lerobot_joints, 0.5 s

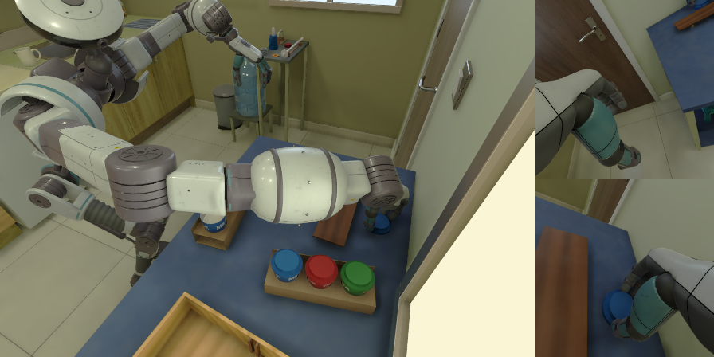R joints -44 140 69 53 126 -50 -36, 1002 -358 26, 1 0 -100, 79 61 1, 53, tips 21 20 153, 30 92 154, 6 95 155. L joints 148 69 -92 132 77 -77 57, 619 225 166, 0 1 -100, -99 16 0, 80, tips 21 -7 153, 30 -108 155, 6 -108 154. Torso joints 282. Camera 725 -859 631, -4 74 -67, 100 3 -3
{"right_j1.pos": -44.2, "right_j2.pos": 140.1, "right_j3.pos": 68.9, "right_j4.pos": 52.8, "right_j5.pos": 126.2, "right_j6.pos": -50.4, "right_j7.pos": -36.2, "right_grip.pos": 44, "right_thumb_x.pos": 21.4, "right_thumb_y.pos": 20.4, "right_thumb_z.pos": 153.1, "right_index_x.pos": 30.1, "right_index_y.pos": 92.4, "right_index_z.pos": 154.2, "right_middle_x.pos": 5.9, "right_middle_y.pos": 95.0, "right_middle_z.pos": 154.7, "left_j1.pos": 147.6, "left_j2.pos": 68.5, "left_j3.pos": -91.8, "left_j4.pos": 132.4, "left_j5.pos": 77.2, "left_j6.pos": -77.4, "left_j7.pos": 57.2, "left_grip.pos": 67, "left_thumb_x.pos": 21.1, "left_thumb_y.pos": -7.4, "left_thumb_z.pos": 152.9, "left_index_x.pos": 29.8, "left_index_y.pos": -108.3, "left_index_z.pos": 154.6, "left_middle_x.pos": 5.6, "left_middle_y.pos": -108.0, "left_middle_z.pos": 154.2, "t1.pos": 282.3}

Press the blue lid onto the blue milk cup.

{"right_j1.pos": -37.3, "right_j2.pos": 137.3, "right_j3.pos": 66.8, "right_j4.pos": 58.7, "right_j5.pos": 123.7, "right_j6.pos": -52.2, "right_j7.pos": -29.1, "right_grip.pos": 32, "right_thumb_x.pos": 22.1, "right_thumb_y.pos": 25.6, "right_thumb_z.pos": 152.6, "right_index_x.pos": 29.9, "right_index_y.pos": 89.7, "right_index_z.pos": 153.8, "right_middle_x.pos": 6.3, "right_middle_y.pos": 92.5, "right_middle_z.pos": 154.0, "left_j1.pos": 147.6, "left_j2.pos": 68.5, "left_j3.pos": -91.8, "left_j4.pos": 132.5, "left_j5.pos": 77.2, "left_j6.pos": -77.4, "left_j7.pos": 57.3, "left_grip.pos": 68, "left_thumb_x.pos": 21.3, "left_thumb_y.pos": -6.8, "left_thumb_z.pos": 152.9, "left_index_x.pos": 29.7, "left_index_y.pos": -108.2, "left_index_z.pos": 154.5, "left_middle_x.pos": 5.7, "left_middle_y.pos": -108.2, "left_middle_z.pos": 154.2, "t1.pos": 282.4}
